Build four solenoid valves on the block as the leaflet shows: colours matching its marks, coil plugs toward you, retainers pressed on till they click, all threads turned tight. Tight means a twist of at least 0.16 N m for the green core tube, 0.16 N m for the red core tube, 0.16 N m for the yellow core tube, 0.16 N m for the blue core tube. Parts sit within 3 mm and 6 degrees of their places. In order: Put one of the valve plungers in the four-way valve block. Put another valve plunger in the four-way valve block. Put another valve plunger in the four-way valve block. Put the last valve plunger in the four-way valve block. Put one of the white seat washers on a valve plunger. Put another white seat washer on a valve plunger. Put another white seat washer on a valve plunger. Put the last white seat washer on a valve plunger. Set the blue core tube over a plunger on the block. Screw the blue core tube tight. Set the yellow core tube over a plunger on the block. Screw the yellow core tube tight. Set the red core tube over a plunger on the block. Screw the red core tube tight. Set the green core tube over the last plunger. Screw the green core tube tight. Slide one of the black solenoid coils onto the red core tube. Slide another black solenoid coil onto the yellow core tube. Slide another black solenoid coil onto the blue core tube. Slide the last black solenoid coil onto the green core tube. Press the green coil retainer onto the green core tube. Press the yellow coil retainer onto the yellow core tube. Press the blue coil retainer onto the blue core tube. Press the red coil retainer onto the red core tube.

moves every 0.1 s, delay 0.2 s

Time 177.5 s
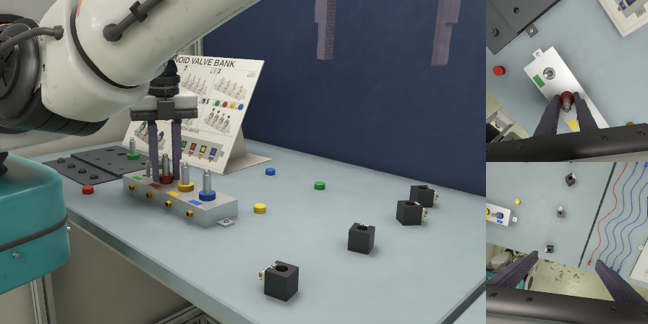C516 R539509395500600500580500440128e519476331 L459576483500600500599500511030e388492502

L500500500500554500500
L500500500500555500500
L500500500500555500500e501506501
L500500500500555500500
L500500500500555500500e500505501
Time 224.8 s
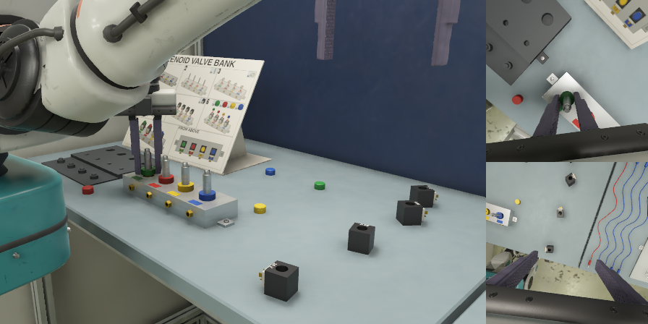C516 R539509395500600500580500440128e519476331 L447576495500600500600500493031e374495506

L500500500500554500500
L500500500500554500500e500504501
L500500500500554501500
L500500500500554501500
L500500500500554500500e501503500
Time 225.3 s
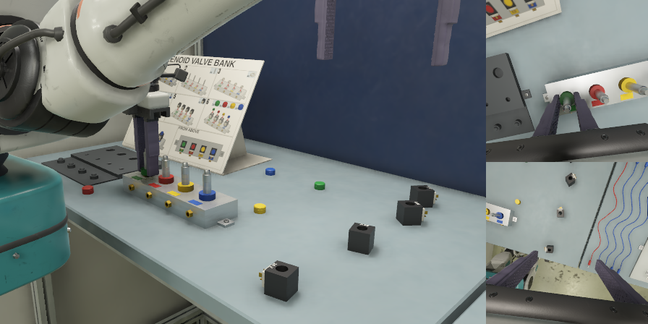C516 R539509395500600500580500440128e519476331 L447576495500600500547500412031e374498507

L500500500500554500500
L500500500500554500500
L500500500500553500500e499503501
L500500500500553500500
L500500500500554500500
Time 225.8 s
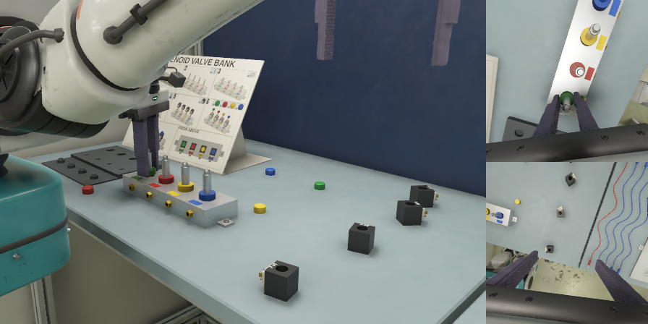C516 R539509395500600500580500440128e519476331 L447576495500600500450500414031e374500507

L500500500500554500500e501502500
L500500500500554500500
L500500500500554500500
L500500500500554500500
L500500500500554500500e501501500
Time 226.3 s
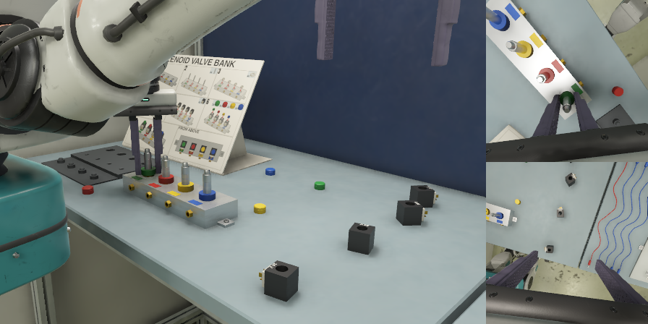C516 R539509395500600500580500440128e519476331 L447576495500600500400500497031e373502508

L500500500500554500500
L500500500500554500500
L500500500500554501500e501502500
L500500500500554501500
L500500500500550500500
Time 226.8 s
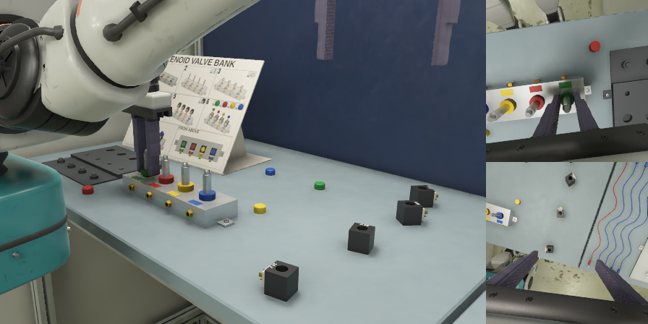C516 R539509395500600500580500440128e519476331 L447576495500600500445500583031e373504508

L500500500500531500500
L500500500500511500500
hold
hold
L500500500500500500510
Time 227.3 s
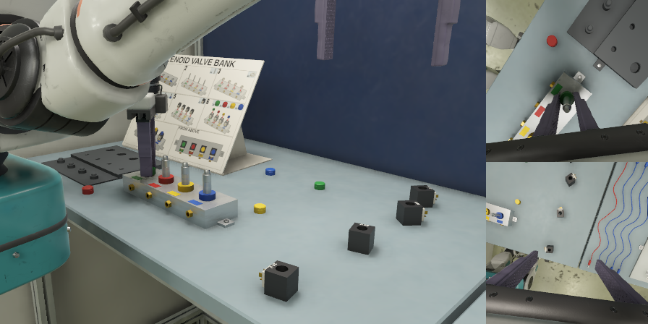C516 R539509395500600500580500440128e519476331 L447576495500600500500500600031e373505508

L500500500500500500508
hold
hold
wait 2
L500500500500496500500
L500500500500478500500e501494499
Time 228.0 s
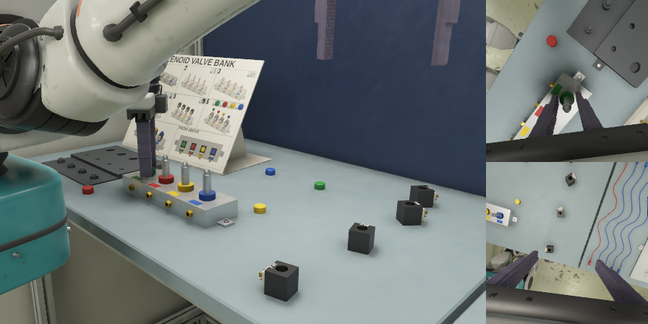C516 R539509395500600500580500440128e519476331 L447576495500600500500500600039e373505508

L500500500500458500500
L500499500500448500500
L500500500500446500500
L500501500500446500500e499497500
L500500500500446500500
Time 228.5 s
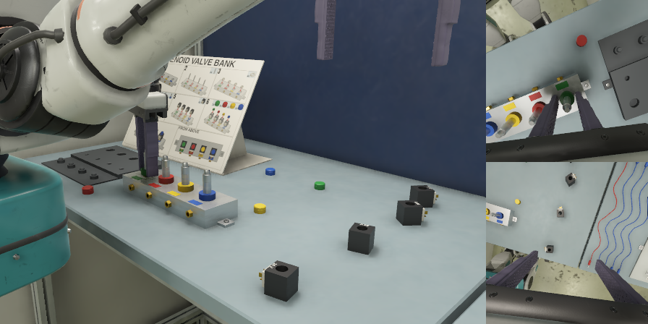C516 R539509395500600500580500440128e519476331 L447576495500600500433500574039e374504508

L500499500500446500500
L500500500500446500500e502495499
L500500500500446500500
L500500500501447500500
L500500500500447500500
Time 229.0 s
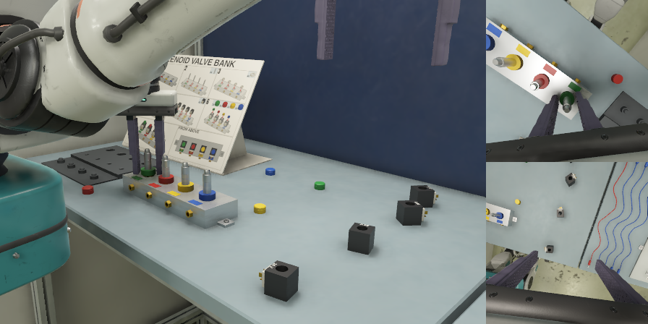C516 R539509395500600500580500440128e519476331 L447576495500600500402500482039e373501508

L500500500500446500500e501495499
L500500500500446500500
L500500500500446500500
L500500500500446500500e501495499
L500500500500446500500
